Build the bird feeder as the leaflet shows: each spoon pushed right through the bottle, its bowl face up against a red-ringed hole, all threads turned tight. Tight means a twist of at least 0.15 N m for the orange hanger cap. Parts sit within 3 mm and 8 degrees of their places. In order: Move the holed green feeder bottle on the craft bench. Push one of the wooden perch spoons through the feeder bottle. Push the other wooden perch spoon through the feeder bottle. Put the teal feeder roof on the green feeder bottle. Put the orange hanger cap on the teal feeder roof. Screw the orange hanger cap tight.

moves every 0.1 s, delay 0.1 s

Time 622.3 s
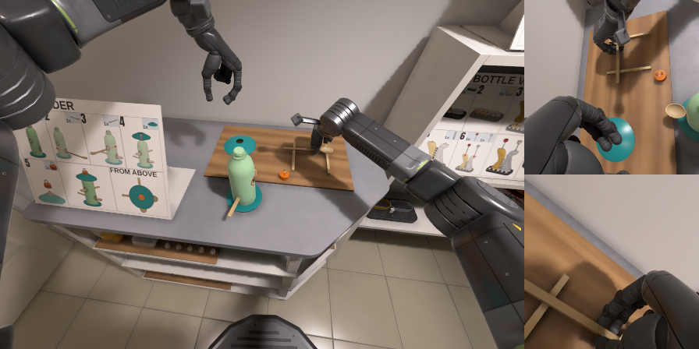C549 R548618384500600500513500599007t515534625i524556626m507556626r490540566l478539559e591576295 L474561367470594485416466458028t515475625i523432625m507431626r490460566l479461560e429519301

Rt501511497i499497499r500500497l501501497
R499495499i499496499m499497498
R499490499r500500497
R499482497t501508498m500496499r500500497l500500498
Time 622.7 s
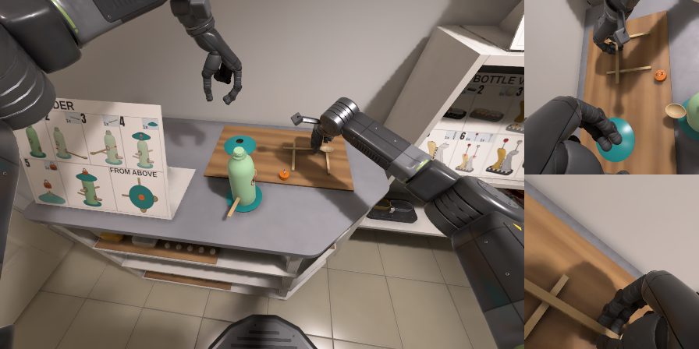C549 R547617384500600500513500599006t515536624i524557626m506558625r490540563l479540556e590575295 L474561367470594485416466458028t515475625i523432625m507431626r490460566l479461560e429519301

R499475493500501500500
R496474482500502500500i499495498r500500497l500501498
R491479466500504500500e514495494
R488486454500505500500m500496498r500501497l500501498e517499491
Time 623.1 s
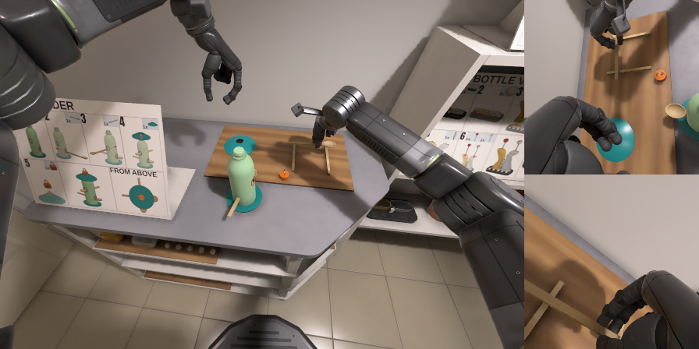C549 R546608377500600500516500599006t515536625i524556626m506557626r490540560l479540554e594573294 L474561367470594485416466458028t515475625i523432625m507431626r490460566l479461560e429519301

R486489448500506500500e515502491
R486492447499506500500e511504492
R486492448499506500500e507503494
R486492447499506500500r500501499
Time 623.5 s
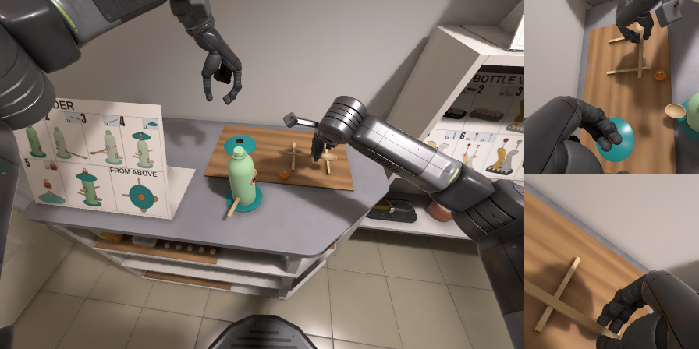C549 R541604359500600501523499597006t515536625i524556626m507557625r490541558l478541553e599573291 L474561367470594485416466458028t515475625i523432625m507431626r490460566l479461560e429519301

R486493447499506500500
R485492447499506500500e498502501
R485491448499505500500e498490505
R484492449499505500500e497478509
